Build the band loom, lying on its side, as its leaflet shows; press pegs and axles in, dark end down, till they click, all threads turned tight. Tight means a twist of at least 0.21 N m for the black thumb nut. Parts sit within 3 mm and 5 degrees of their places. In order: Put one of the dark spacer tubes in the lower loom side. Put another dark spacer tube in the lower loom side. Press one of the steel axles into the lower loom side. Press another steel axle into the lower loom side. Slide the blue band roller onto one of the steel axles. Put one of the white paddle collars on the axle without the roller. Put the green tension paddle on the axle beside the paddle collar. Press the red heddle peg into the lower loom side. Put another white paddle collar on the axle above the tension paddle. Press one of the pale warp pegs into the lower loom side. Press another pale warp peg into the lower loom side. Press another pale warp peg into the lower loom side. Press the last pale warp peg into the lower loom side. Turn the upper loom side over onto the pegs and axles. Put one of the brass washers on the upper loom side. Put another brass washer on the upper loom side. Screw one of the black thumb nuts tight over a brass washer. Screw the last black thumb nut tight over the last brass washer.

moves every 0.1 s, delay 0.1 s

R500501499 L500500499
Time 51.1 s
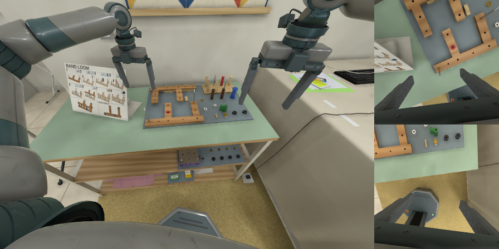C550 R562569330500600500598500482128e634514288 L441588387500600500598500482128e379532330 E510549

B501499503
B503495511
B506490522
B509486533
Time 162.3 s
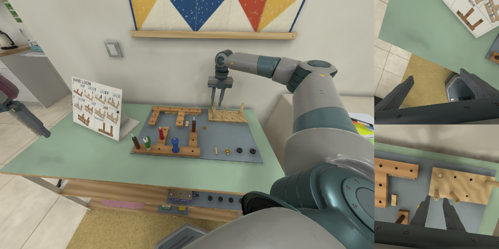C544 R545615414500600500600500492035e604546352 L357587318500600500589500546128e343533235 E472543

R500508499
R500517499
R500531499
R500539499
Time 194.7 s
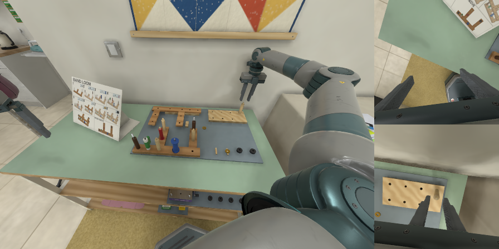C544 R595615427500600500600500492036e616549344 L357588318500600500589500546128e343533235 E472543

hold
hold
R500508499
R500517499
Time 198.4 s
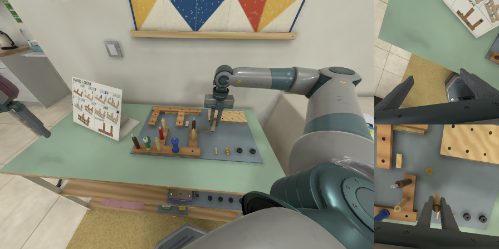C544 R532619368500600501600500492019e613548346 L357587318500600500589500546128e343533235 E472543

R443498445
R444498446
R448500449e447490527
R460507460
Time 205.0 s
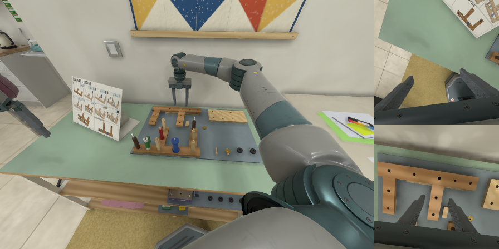C544 R490624422500600499600500492065e555552367 L357587318500600500589500546128e343533235 E472543

R500529500
R500519500
hold
hold
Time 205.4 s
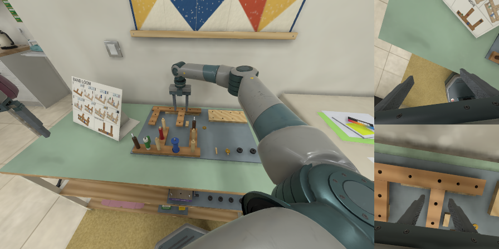C544 R490632422500600500600500492065e554556367 L357587318500600500589500546128e343533235 E472543

R501502499
hold
hold
hold
R500506499
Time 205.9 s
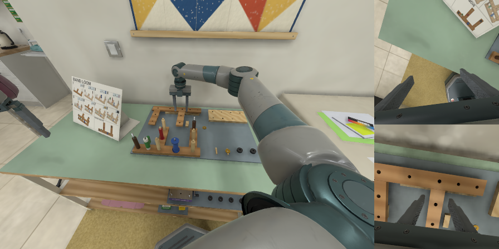C544 R490632422500600500600500492065e554556367 L357587318500600500589500546128e343533235 E472543

R501513499
R501521499
R501526499
R500525499
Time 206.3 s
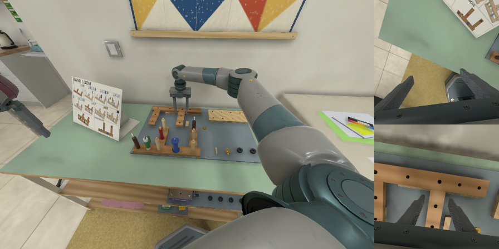C544 R490637422500600500600500492065e554559367 L357587318500600500589500546128e343533235 E472543

R500522499e495507500
R500516499e495504500
R501510499500501500460e496501500
R501505499500501500460e497501500
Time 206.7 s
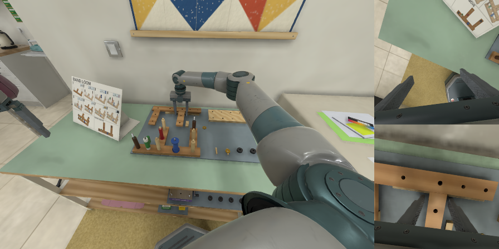C544 R490643422500600500600500492065e553561367 L357587318500600500589500546128e343533235 E472543

R501503499500501500460e498502500
R501502499500500500490
R501501499500500500490
R501494499500500500490
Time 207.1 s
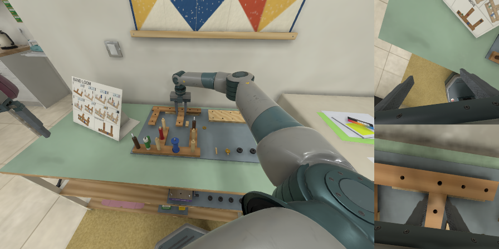C544 R490643422500600500600500491044e553561367 L357587318500600500589500546128e343533235 E472543

R501485499
R501468499
R500452499
R500440499
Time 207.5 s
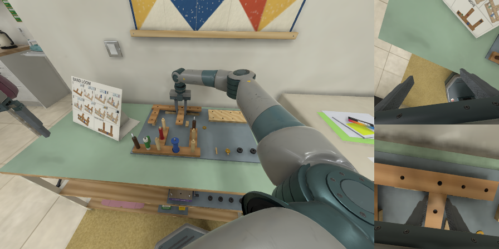C544 R490638422500600500600500491044e553559367 L357587318500600500589500546128e343533235 E472543

R500433499
R500432496
R500434490
R499449475500503500500
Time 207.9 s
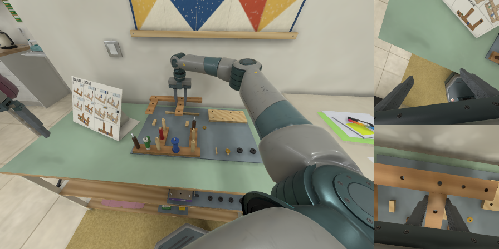C544 R490615421500600500600500491044e555547367 L357587318500600500589500546128e343533235 E472543

R499465460500506500500
R498482447500512500500
R497491441500517501500e528491496
R497497438499525501500e524491496
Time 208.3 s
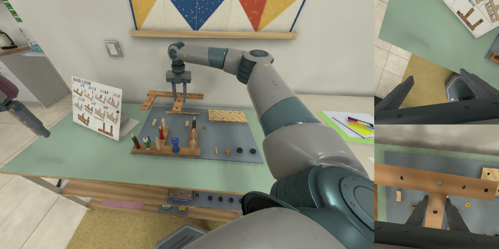C544 R489607410501600501599499484044e560542366 L357587318500600500589500546128e343533235 E472543

R495499438499533501500
R493500445499539501500
R492501453499544501500
R491501464499546501500
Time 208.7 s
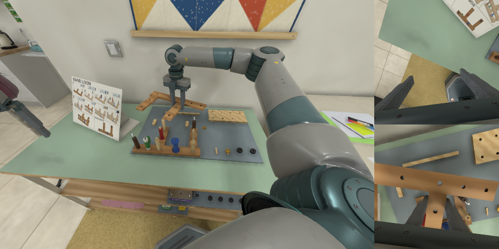C544 R487606393501600501587500451045e567539365 L357587318500600500589500546128e343533235 E472543

R491500471499547501500
R490500477500547501500
R489500480500548501500e493493500
R489500481500548501500e491491500
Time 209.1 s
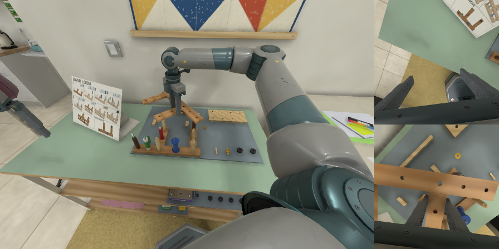C544 R484606384500600500551500414044e567538365 L357587318500600500589500546128e343533235 E472543

R488500482500547501500
R488500483500547500500
R487499484501546501500
R486499485501547500500
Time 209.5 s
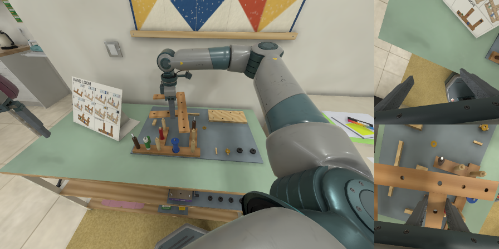C544 R480607378500600500495500400044e563536365 L357587318500600500589500546128e343533235 E472543

R487499485501547500500
R487500485500547500500e486490499
R486500485500547500500
R486500485500547500500
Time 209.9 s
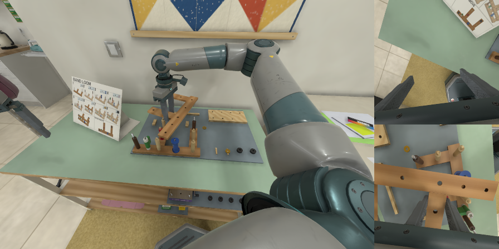C544 R476607374500600500452500412044e561534365 L357587318500600500589500546128e343533235 E472543

R486499485501547500500
R486500485501547500500
R486500485501547500500
R486500485500545500500
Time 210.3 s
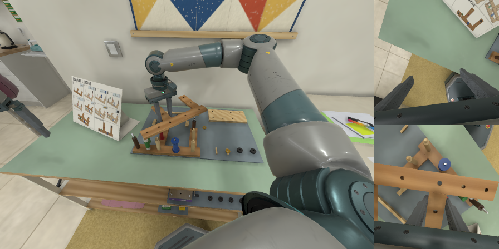C544 R471606369500600500412500453044e555531364 L357587318500600500589500546128e343533235 E472543

R486499485500542500500
R487499485500536499500e483490498
R487500485500530499500e483491498
R488503486500521499500e483493498
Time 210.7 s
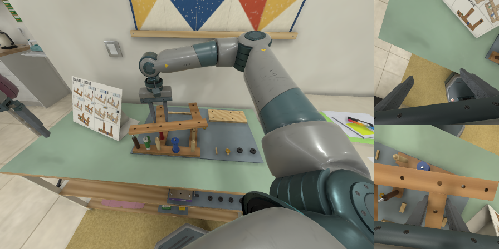C544 R466606365500600500400500494044e550528364 L357587318500600500589500546128e343533235 E472543

R490506488500514499500
R493508492500508500500
R497508495
R500506498500502500500
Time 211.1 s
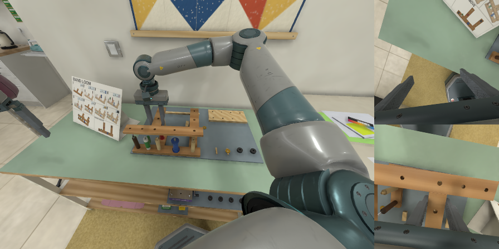C544 R463608362500600500400500506044e547528364 L357587318500600500589500546128e343533235 E472543

hold
R501501499
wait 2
R501505499500501499500
R501510499
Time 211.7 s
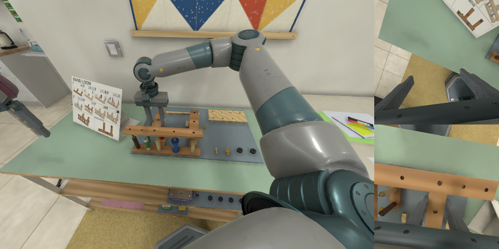C544 R463609362500600500400500507044e547528364 L357587318500600500589500546128e343533235 E472543

R501513499
R501512499
R501511499
R501510499
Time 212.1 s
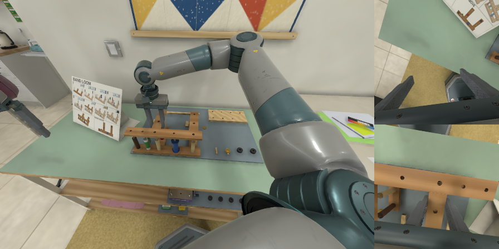C544 R463612362500600500400500508044e546530364 L357587318500600500589500546128e343533235 E472543

R501507499
hold
hold
hold
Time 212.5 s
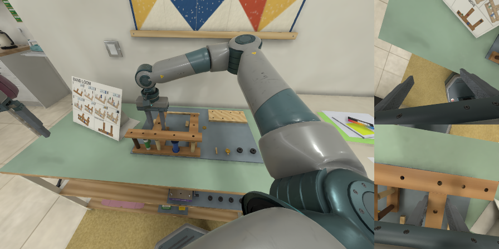C544 R463615362500600500400500508044e546531365 L357587318500600500589500546128e343533235 E472543

hold
hold
R502500499
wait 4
R501506499
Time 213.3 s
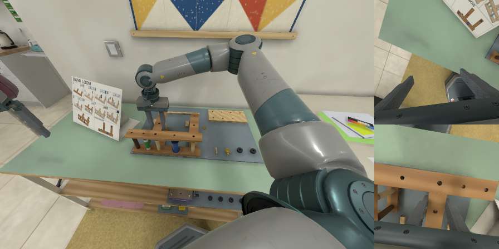C544 R463615361500600500400500508044e546532365 L357587318500600500589500546128e343533235 E472543

R501511499
R501515499
R501515500
R501514500
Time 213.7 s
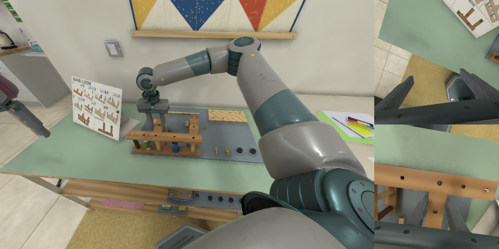C544 R463618361500600500400500508044e546533365 L357587318500600500589500546128e343533235 E472543

R501513500
R501509499
hold
hold
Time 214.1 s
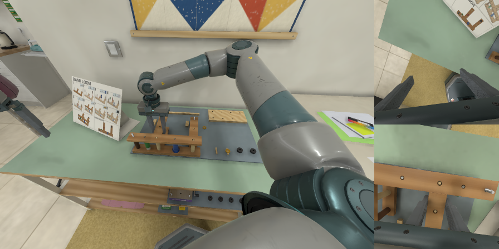C544 R463622362500600500400500508045e546535365 L357587318500600500589500546128e343533235 E472543

hold
R501500500
hold
hold
hold
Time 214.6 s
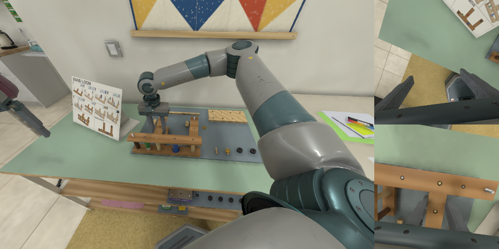C544 R463622362500600500400500508044e546535365 L357587318500600500589500546128e343533235 E472543

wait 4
R501500499500500500513
hold
hold
hold
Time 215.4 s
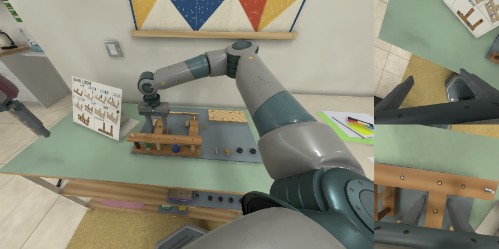C544 R463622362500600500400500508057e546535365 L357587318500600500589500546128e343533235 E472543

R501499499
R501491499
R503480500
R510463503
R518453507500497500500
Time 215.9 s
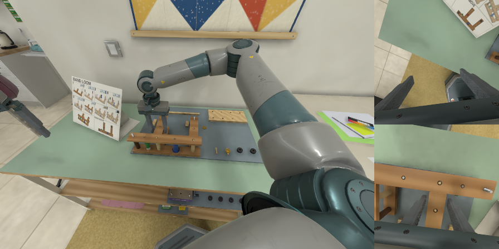C544 R463619362500600500400500508057e546534365 L357587318500600500589500546128e343533235 E472543

R525457511500483500500
R529469513500467500484
R530484514500451500500
R531493515500442500500e530505499
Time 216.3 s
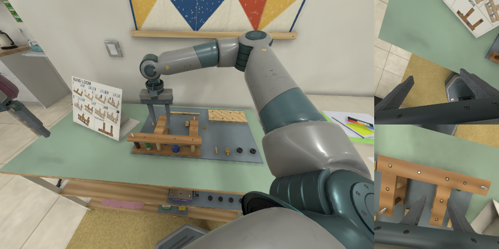C544 R471606365500600500401500488041e556529364 L357587318500600500589500546128e343533235 E472543

R536500517500437500500
R540503518500435500500
R545505520500434500500
R547507521500434500500
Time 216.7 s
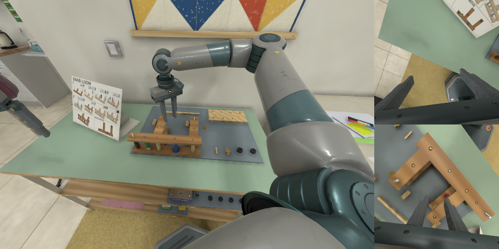C544 R480605370500600500423500436041e565531364 L357587318500600500589500546128e343533235 E472543

R548507523500434500500e541515494
R548508522500434499500e541512492
R548507522500434499500
R548507522500434499500
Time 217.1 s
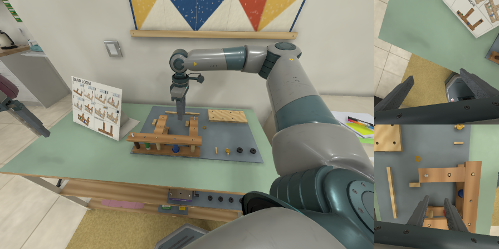C544 R496607377500600500493500400041e581537361 L357587318500600500589500546128e343533235 E472543

R548507522500434500500
R548508522500434500500
R546508522500433500500e532509488
R543508520501433500500
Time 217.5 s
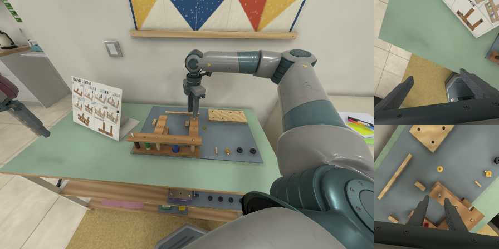C544 R511609384500600500560500420041e593542357 L357587318500600500589500546128e343533235 E472543

R536510517501433500500
R531515514501438500500
R528527513500455499500
R526541512
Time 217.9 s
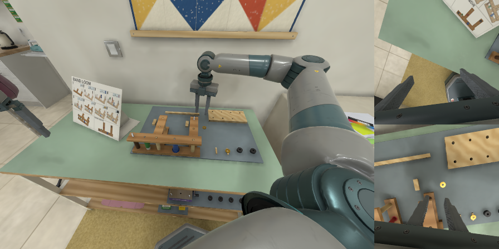C544 R522612390499600500597501477041e600545354 L357587318500600500589500546128e343533235 E472543

R519555508
R512561504e504520499
R506556501
R502546500
